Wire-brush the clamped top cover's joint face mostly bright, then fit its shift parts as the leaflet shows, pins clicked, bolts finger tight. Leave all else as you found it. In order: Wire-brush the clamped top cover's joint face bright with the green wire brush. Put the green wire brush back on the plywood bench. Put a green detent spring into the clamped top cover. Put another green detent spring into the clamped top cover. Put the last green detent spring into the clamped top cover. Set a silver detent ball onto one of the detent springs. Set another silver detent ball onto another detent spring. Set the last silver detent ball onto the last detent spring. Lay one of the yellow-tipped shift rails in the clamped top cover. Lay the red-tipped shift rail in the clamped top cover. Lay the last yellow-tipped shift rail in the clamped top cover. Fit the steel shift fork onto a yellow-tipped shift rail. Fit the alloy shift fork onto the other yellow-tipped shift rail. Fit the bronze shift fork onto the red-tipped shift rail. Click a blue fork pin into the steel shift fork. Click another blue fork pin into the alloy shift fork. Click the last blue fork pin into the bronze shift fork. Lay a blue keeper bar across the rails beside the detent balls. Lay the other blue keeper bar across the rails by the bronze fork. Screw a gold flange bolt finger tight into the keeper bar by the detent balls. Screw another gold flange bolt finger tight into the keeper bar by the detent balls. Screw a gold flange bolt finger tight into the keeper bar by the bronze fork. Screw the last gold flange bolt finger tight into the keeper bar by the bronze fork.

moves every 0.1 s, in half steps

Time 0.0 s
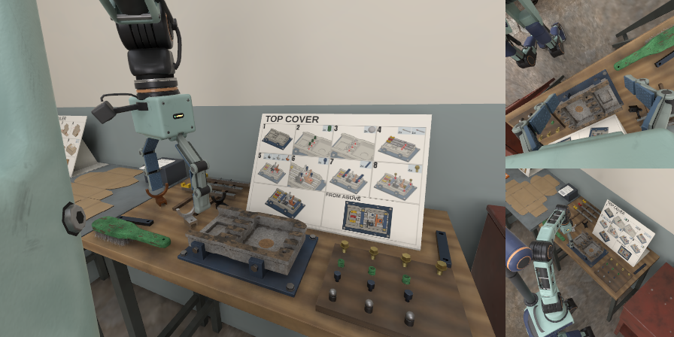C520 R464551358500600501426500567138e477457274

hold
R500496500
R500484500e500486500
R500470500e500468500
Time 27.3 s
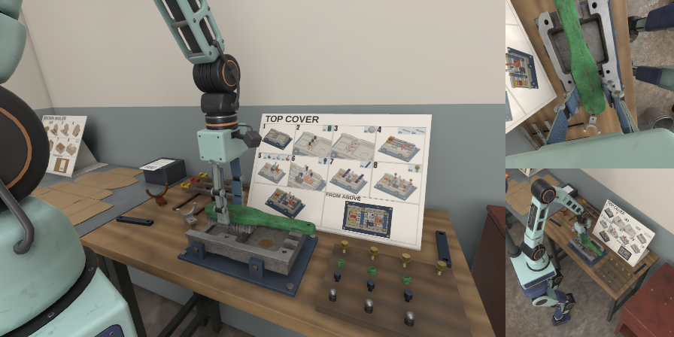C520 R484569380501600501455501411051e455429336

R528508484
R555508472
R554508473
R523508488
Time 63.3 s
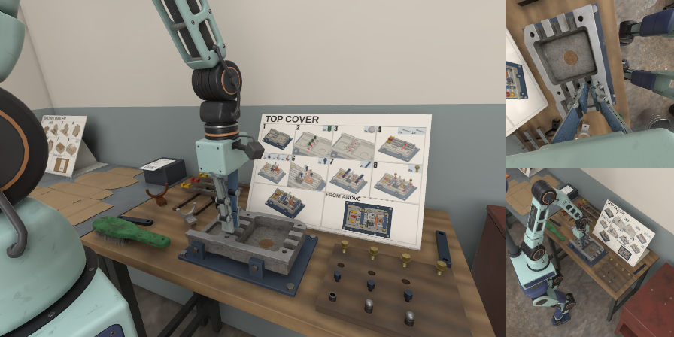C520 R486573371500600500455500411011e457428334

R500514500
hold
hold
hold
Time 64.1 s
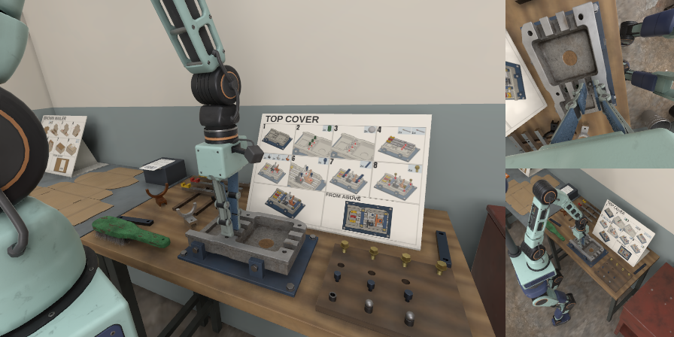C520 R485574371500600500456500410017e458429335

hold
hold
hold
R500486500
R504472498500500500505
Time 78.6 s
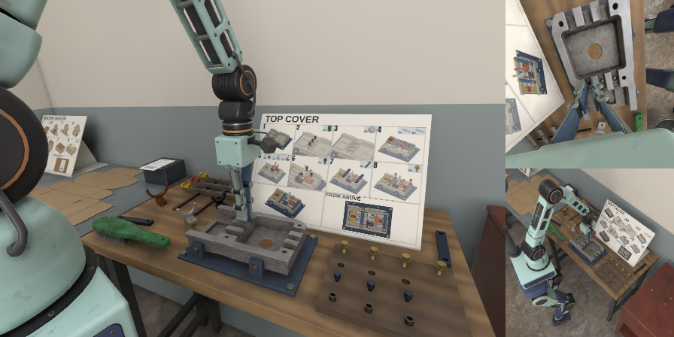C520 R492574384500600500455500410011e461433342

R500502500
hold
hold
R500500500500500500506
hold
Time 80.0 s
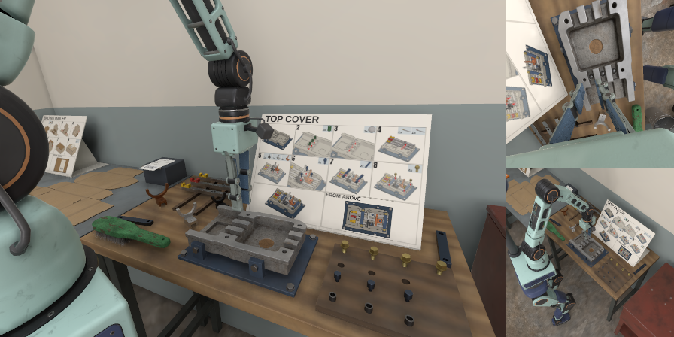C520 R491567387500600501455500410027e458431340

R455490587
R447500604
R444502611
R442500612e470538563
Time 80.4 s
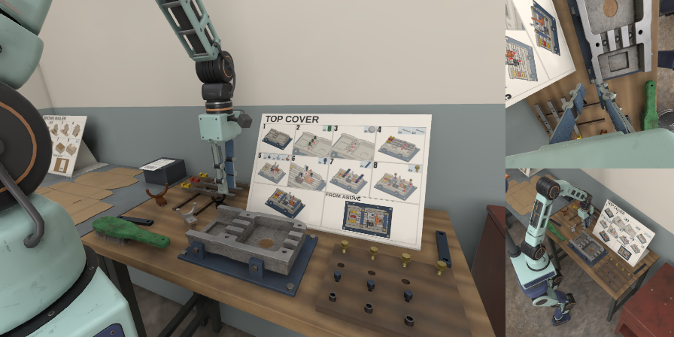C520 R479565409500600500455500410027e454436350

R438500614500502500500e468542562
R438504614
R443508610502500499500
R450520596
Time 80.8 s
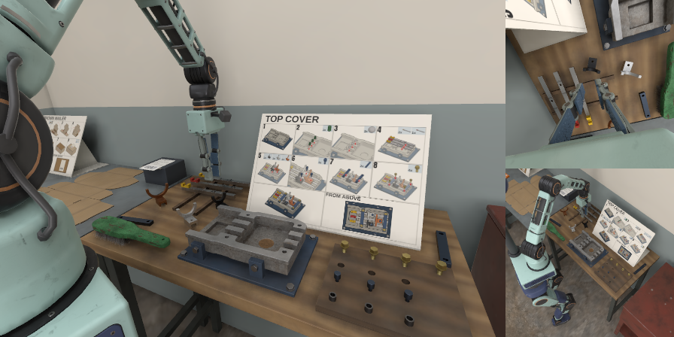C520 R468566431500600499455499411027e448447364

R457534582
R471546554
R485550530
R495544513
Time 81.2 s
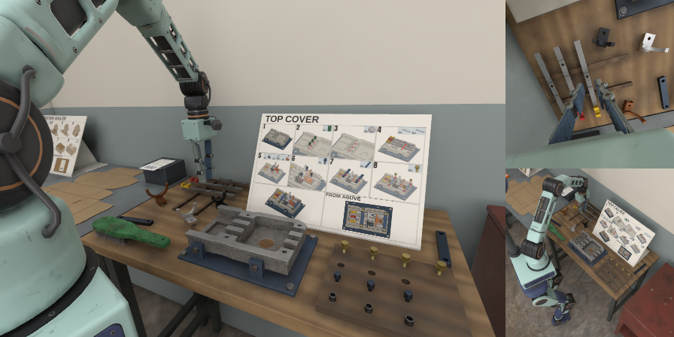C520 R459575447500600499455499411027e446459374

R500532504
R500516500
hold
hold
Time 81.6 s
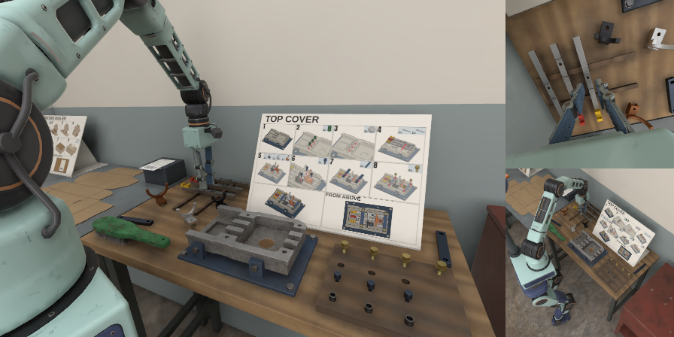C520 R459579447500600500455500411027e446461375

hold
R502510499
R504518498
R504522498
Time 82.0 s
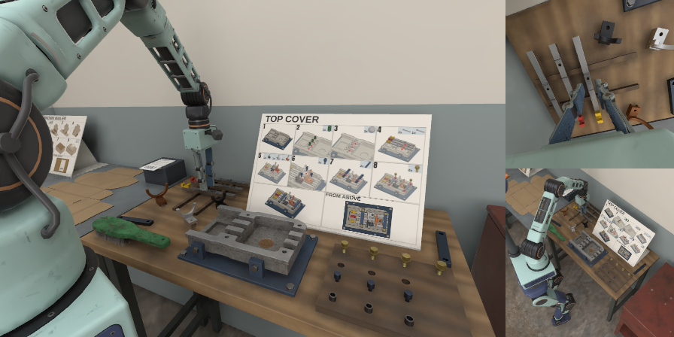C520 R459581447500600500455500411027e446462376

R503520501
R500518500
R500516500
hold
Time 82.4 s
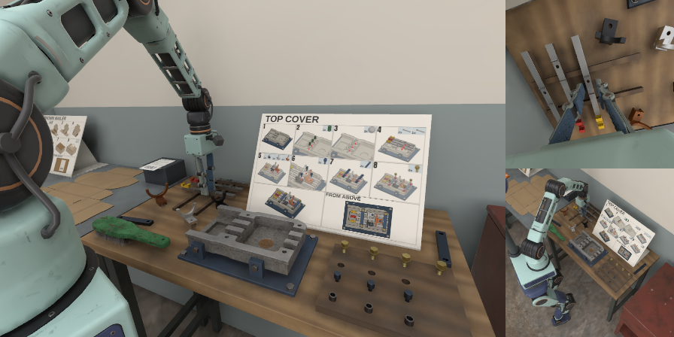C520 R459585447500600500455500411027e447464377

hold
R500500500500500500473
hold
hold
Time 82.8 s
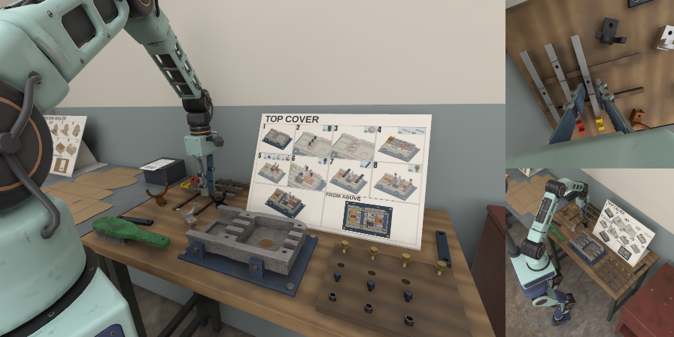C520 R459585447500600500455500411020e447464377

hold
hold
hold
hold
hold
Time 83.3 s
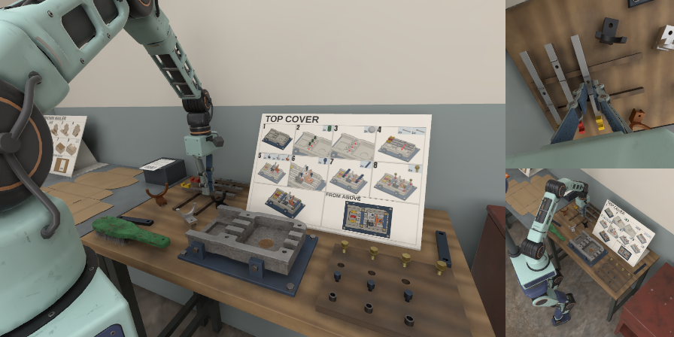C520 R459586447500600500455500411014e447464377

R502484499
R501464497
R505444491e492464477
R511432476
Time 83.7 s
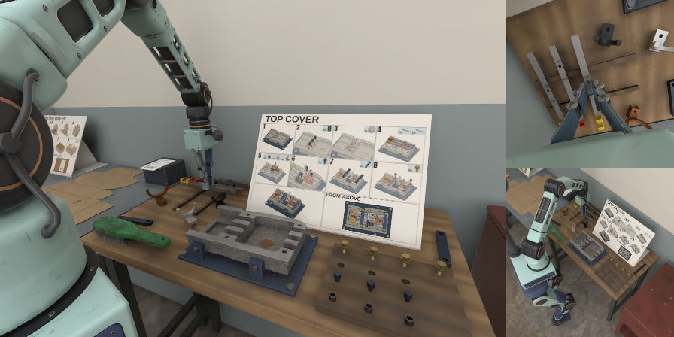C520 R460579446500600500455500411014e446460375

R523432447
R535438420
R544458400
R549476387
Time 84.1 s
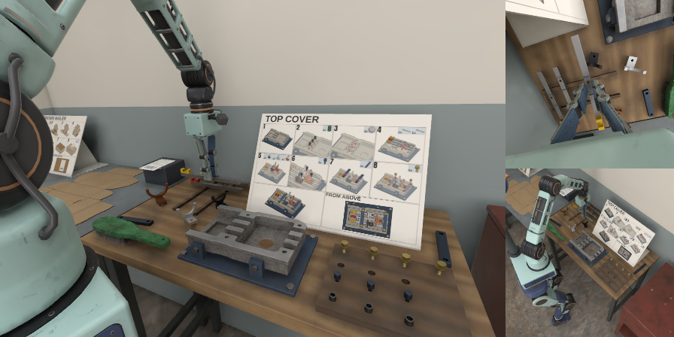C520 R467567431500600501455501411014e448445362

R553490381
R553496381
R551498382
R551498380e513466440
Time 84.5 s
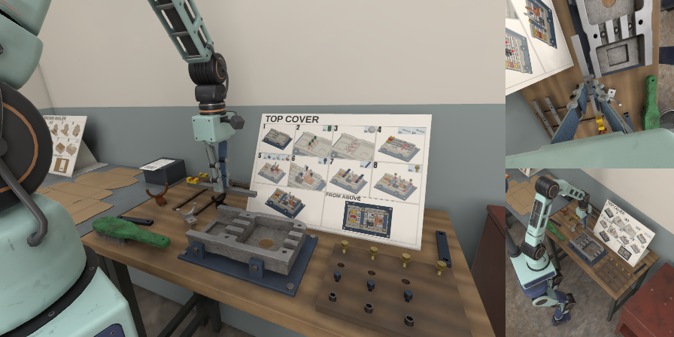C520 R477566408500600501455501411014e453434347

R551498382e511470441
R549498387e513474444
R547498392498500501500e513478449
R541500404
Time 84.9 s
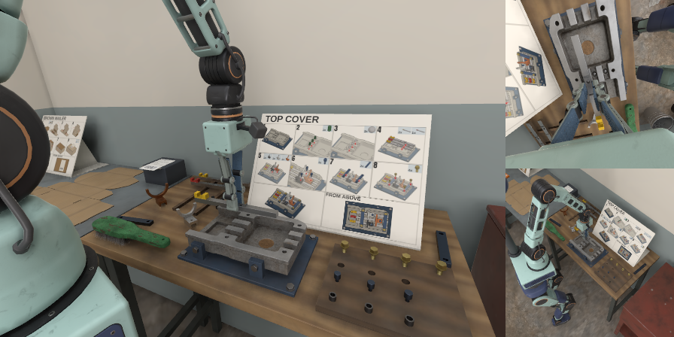C520 R489566380500600501455501411014e456428334

R532508423
R527514441
R516520467
R505524487
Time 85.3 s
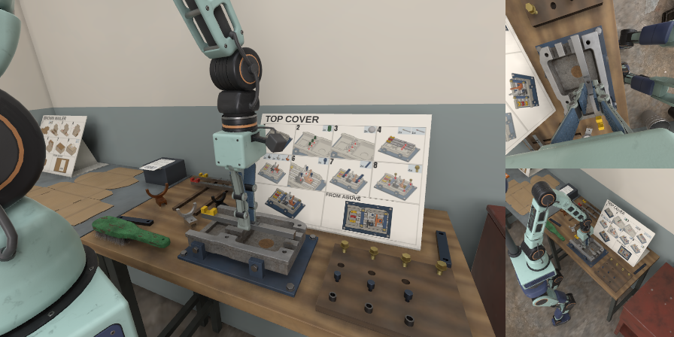C520 R495569366500600500455500411014e460428330

R501516497
R500504500
hold
hold
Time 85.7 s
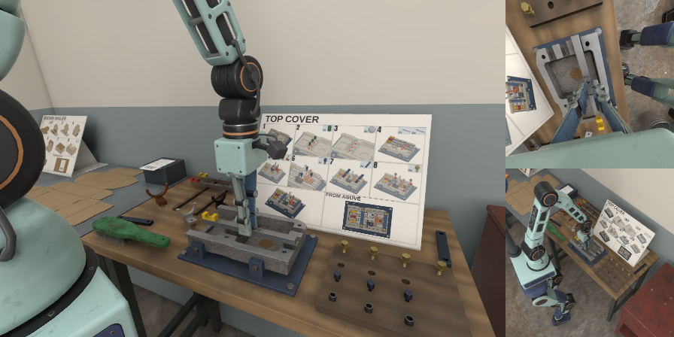C520 R495571366500600500455500411014e461428332

hold
R500502500
R500508500
R498510501
R498510501
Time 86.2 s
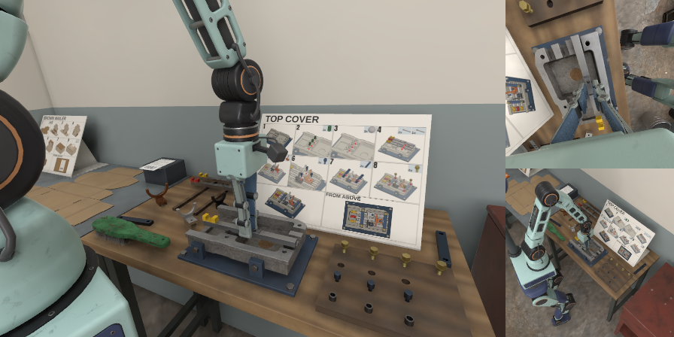C520 R495573366500600500455500411014e461429333

R499508498
R499508498
R500508500
R500510500
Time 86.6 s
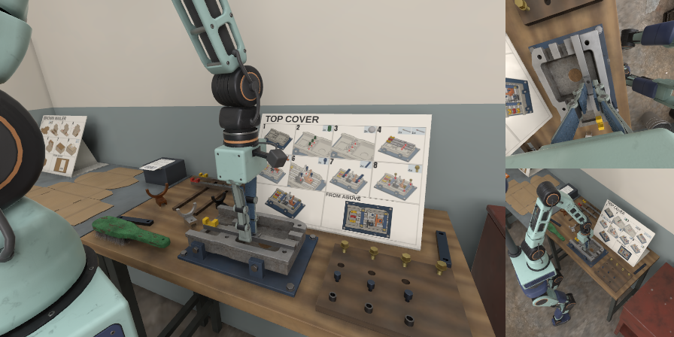C520 R495575366500600500455500411014e463430335

R500510500
R500508500
hold
R500500500
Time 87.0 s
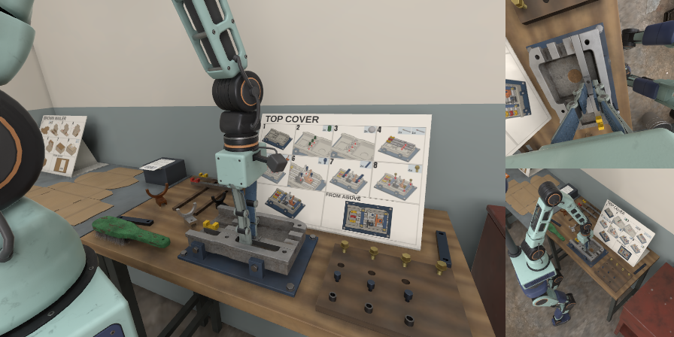C520 R495577366500600500455500411014e464431336

hold
hold
R500502500500500500510
R500502500500500500504
R500500500
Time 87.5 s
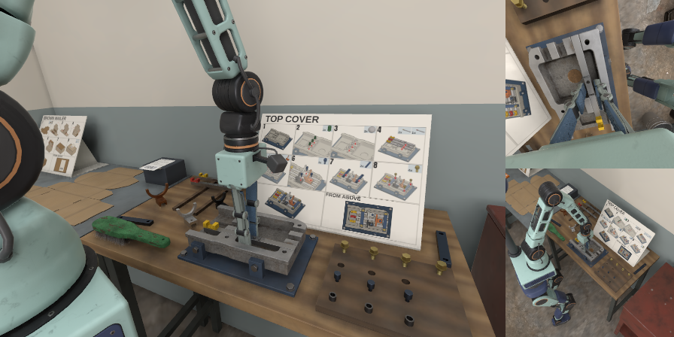C520 R495577366500600500455500411020e464431336

hold
hold
hold
R500486500
R499470503500500500509
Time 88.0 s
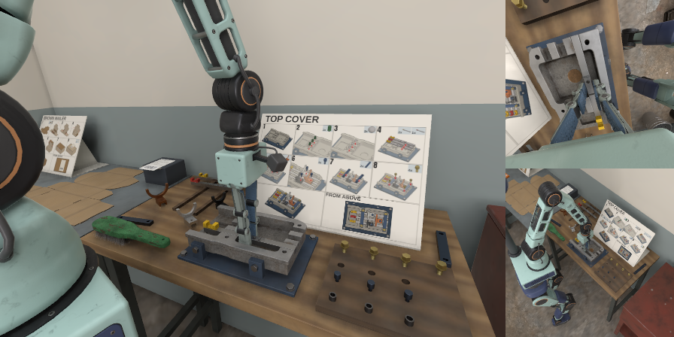C520 R495576366500600500455500411018e463430335

R496460515
R489462535
R479476563
R471490589
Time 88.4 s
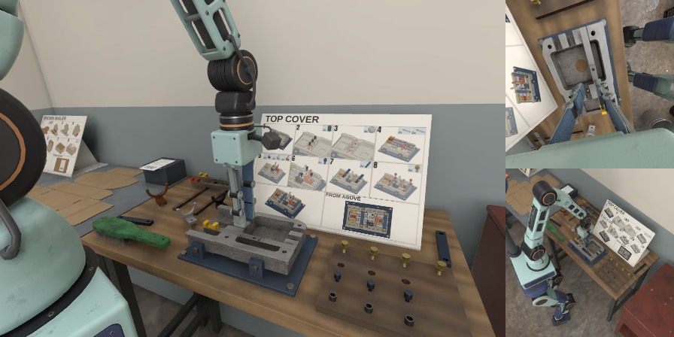C520 R492568374500600500455500411027e459429333

R467498606
R464500614e484528559
R461502617e481532563
R461502617
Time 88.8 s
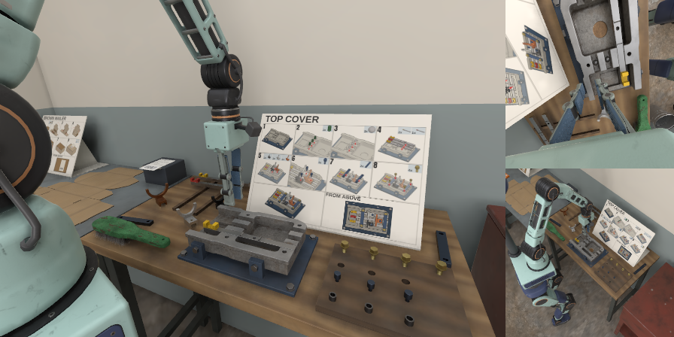C520 R484568398500600499455499411027e455434346

R462500619
R463500616
R461502617
R461502617
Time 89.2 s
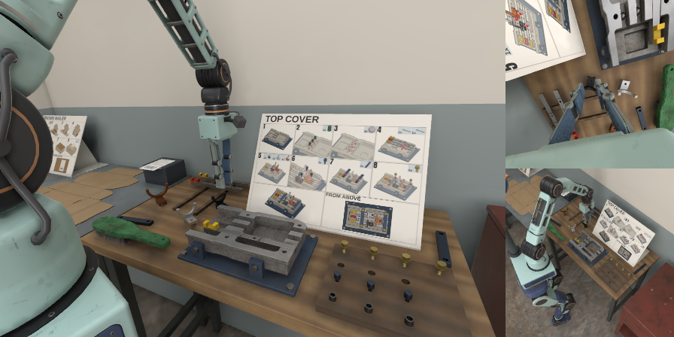C520 R476568424500600499455499411027e453444360

R462502619
R463502616
R466510604e481570558
R473520588
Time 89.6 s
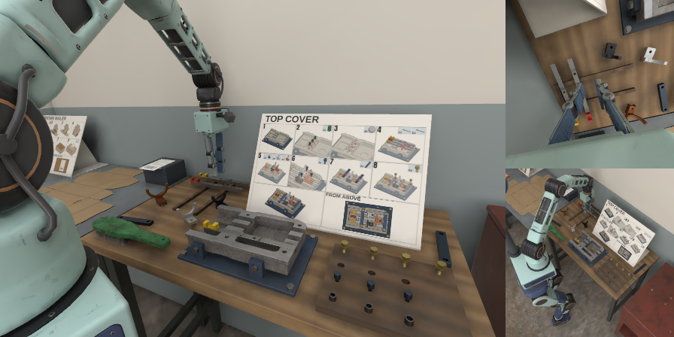C520 R468569448500600499455499411027e449459374

R479534563
R488542542
R495540519
R500530504
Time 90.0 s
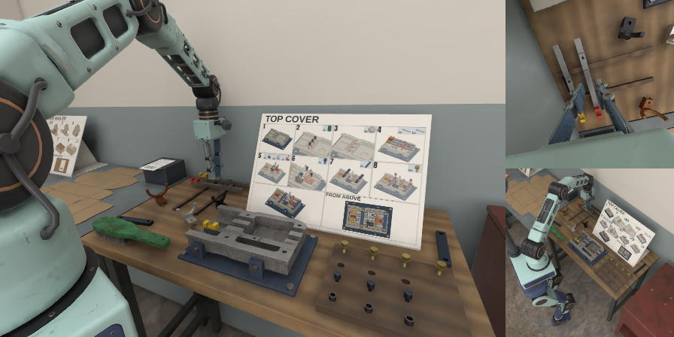C520 R465577458500600499455499411027e449471381

R502514499
hold
R500500500
R500500500
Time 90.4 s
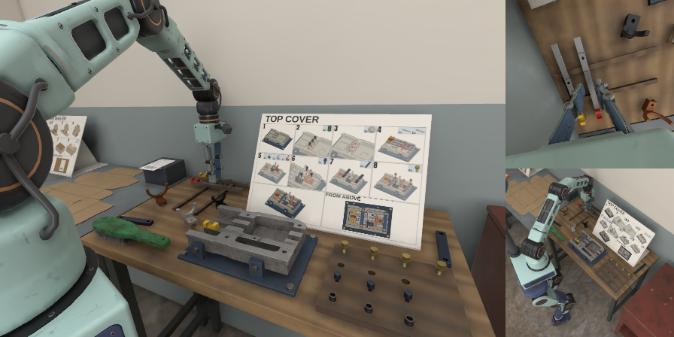C520 R465579458500600500455500411027e449471381

R500502500
R500508500
R502518499
R502522499
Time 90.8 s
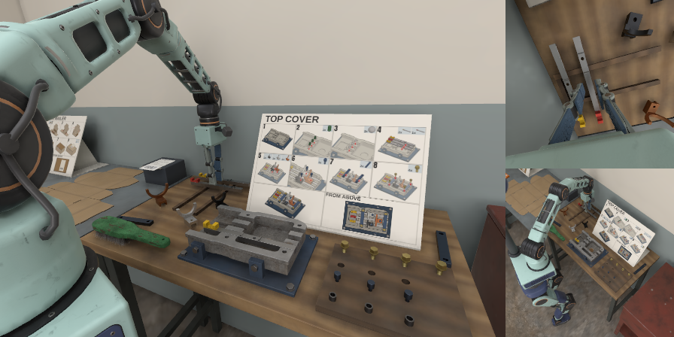C520 R465581458500600500455500411027e449472381

R500522500
R499520498
R500516500
R500508500
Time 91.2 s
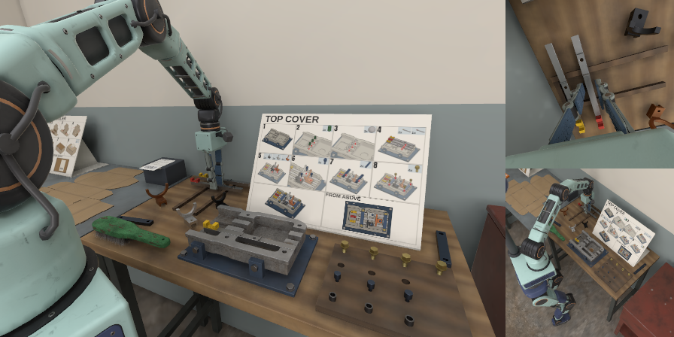C520 R465585458500600500455500411027e449475382

hold
R500500500500500500473
hold
hold
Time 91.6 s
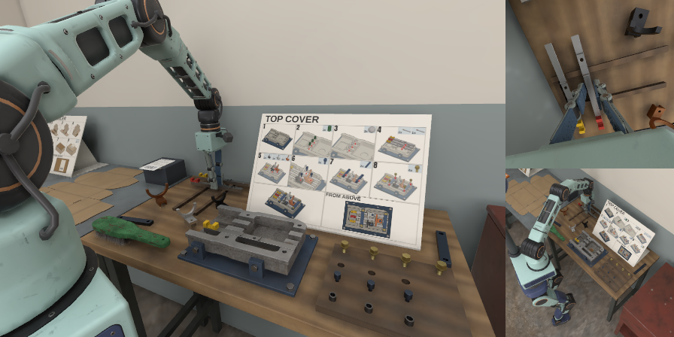C520 R465585458500600500455500411015e449475382

hold
hold
hold
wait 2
R500484500
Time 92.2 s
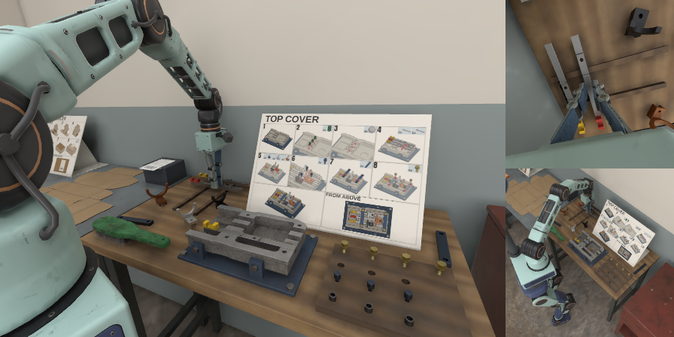C520 R465585458500600500455500411014e449475382

R499468498
R498448490
R499438477
R501432452
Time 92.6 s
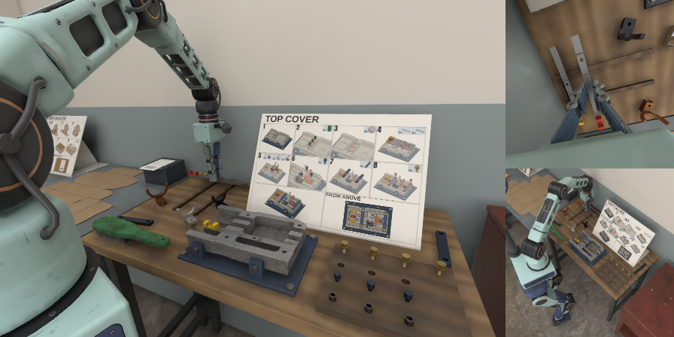C520 R465576456500600500455500411014e449467379

R503438422500500500500
R507454399
R512470386e494418431
R520486380
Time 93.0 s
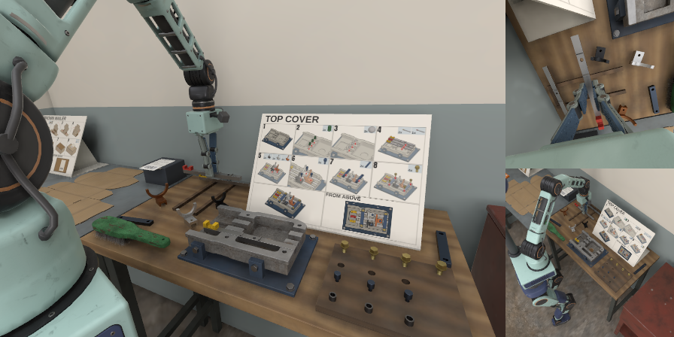C520 R466566436500600501455501411014e448448364

R527494380
R534496383
R540498385
R548498388
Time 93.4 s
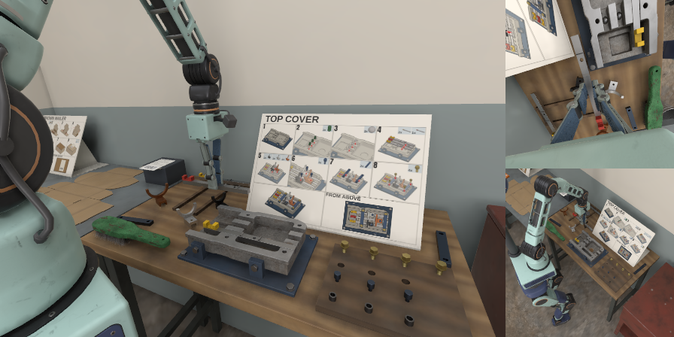C520 R473566410500600501455501411014e450436350

R554498392
R560498398
R563498403
R563498414
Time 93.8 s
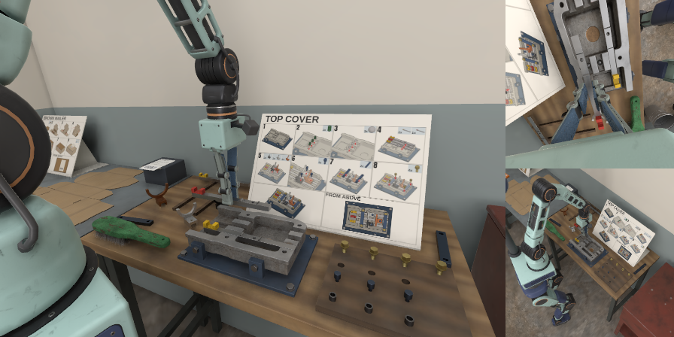C520 R486566387500600501455501411014e456430338

R559500424e518492475
R550508444e518498490
R539516459e520504500
R522522475e517510508
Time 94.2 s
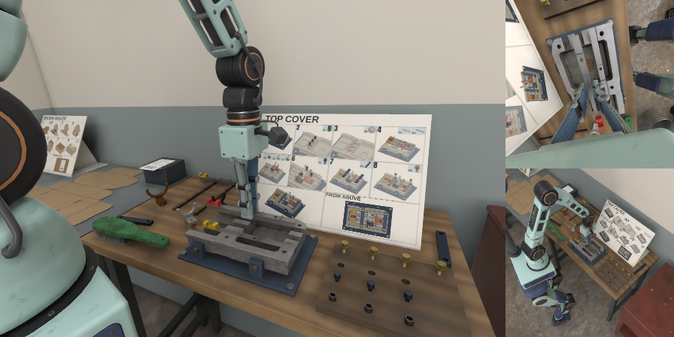C520 R497568374500600500455500411014e460429334

R509522490
R500512500
hold
hold
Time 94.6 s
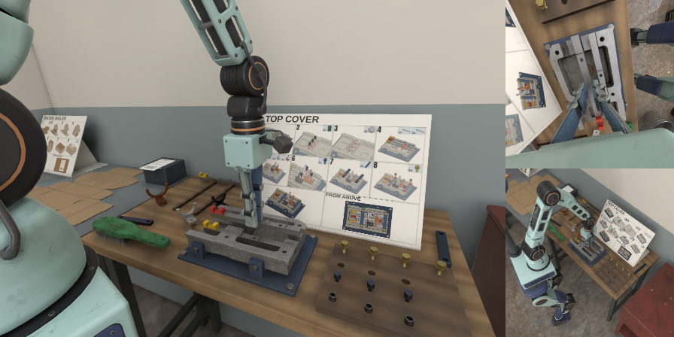C520 R498571373500600500455500411014e462430336

R500498500
R500500500
R500504500
R500508500
R500510500
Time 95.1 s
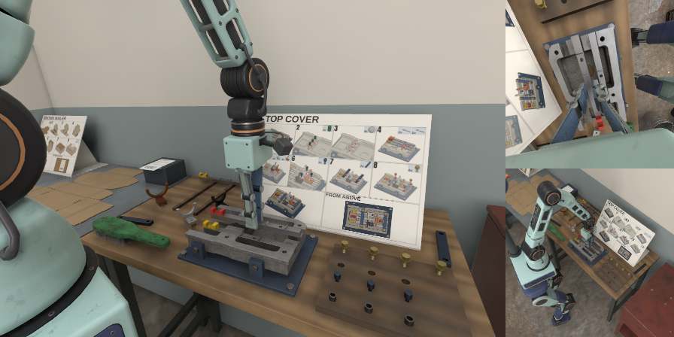C520 R498572373500600500455500411014e462431337

R500508500
R500508500
R499510498
R499510498
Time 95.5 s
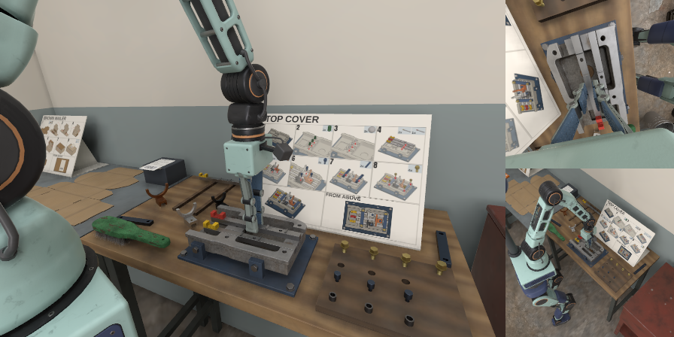C520 R498575373500600500455500411014e463432338

R500510500
R500508500
R500508500
hold
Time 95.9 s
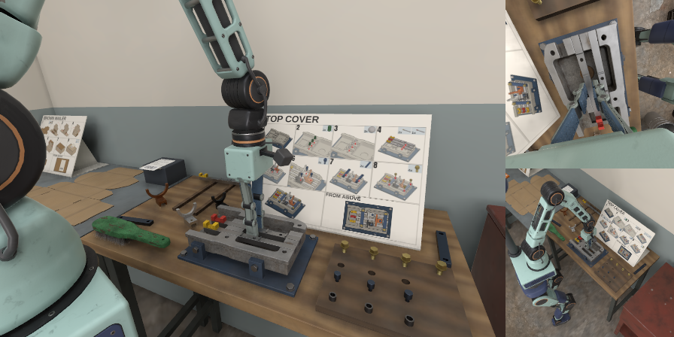C520 R498577373500600500455500411014e465433340

hold
R500502500500500500510
R500502500500500500504
hold
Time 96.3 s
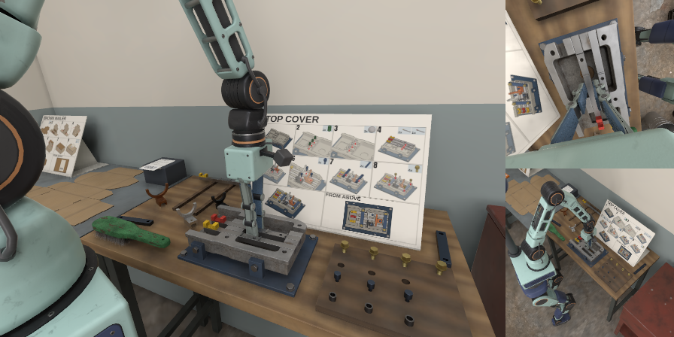C520 R498577373500600500455500411021e465433340

hold
hold
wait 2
R500484500
R499468503500500500509
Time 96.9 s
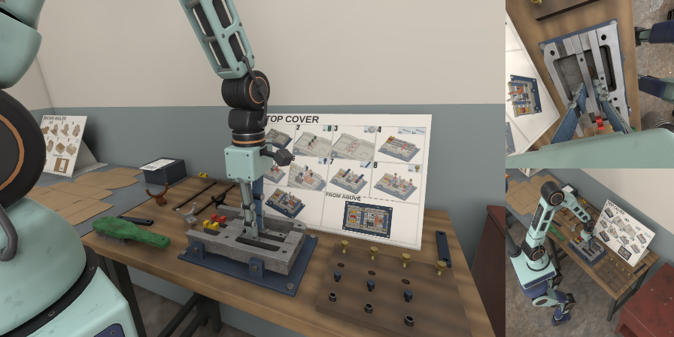C520 R498576373500600500455500411018e464433339

R495460518
R490462537
R482474569
R475490594
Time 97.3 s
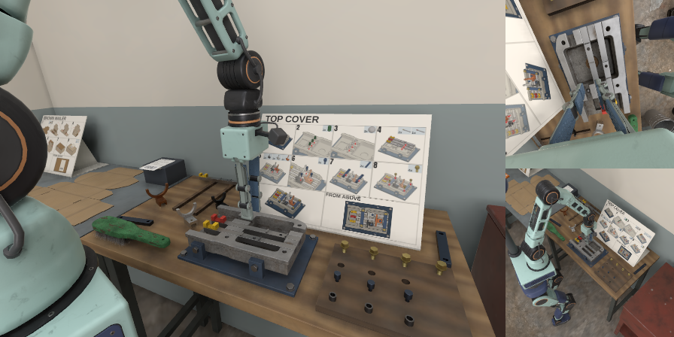C520 R496568381501600500455501411027e460431338

R468500612502500499500
R466502617
R465500620504500498500e482534560
R465500622e480538561
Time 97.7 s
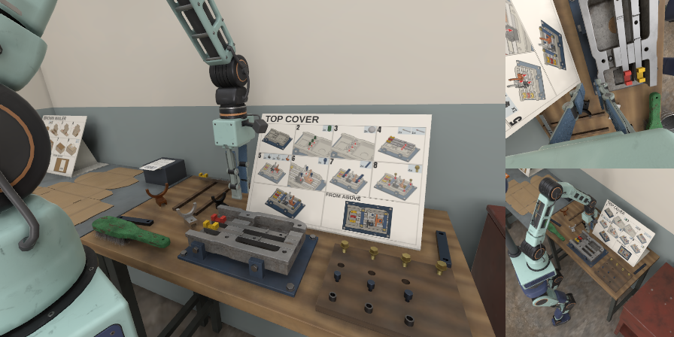C520 R489568406501600501455501411027e457437350

R464500622504500500500e482542560
R465502622504500500500
R467502621506500498500
R466502619
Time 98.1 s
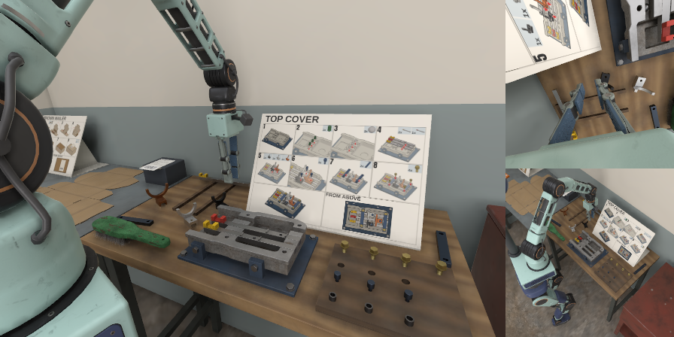C520 R481568433502600503455503411027e453448364

R465500620
R465502622504500498500
R470510611
R473520594504500500500
